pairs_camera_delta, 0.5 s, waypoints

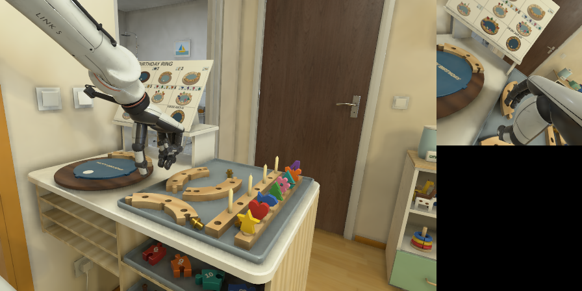R -180 58 717, -5 96 27, 50 -21 84, 56, tips 21 27 177, 34 105 178, 9 105 178, -14 57 94, -30 55 84. Base. Camera 326, 4 -97 -24

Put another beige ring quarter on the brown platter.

position x=+26 y=+34 z=-55 rotation rx=-1.4 ry=-8.9 rz=-3.7 thumb thumb_x=+0 thumb_y=+0 thumb_z=+0 middle middle_x=+0 middle_y=+0 middle_z=+0 ring ring_x=+0 ring_y=+0 ring_z=+0 little little_x=+0 little_y=+0 little_z=+0 | base forward=+0 left=+0 turn_left=+0.0
